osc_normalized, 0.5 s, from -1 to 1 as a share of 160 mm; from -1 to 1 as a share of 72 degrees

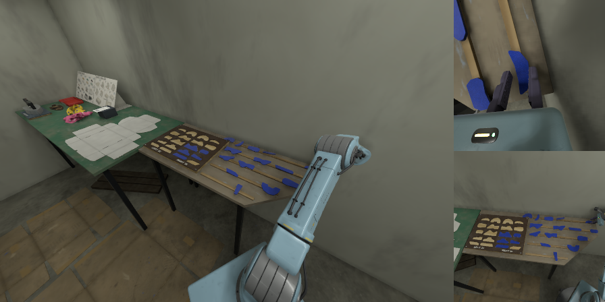R 355 -574 33, 60 25 -76, 45 -89 6, 29. Head -26 38. Camera 18 146 620, 71 -35 -62, -44 -90 0

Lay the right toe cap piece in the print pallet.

[0.000, 0.003, -0.044, 0.000, 0.000, 0.000, 0.18, 0.000, 0.000]
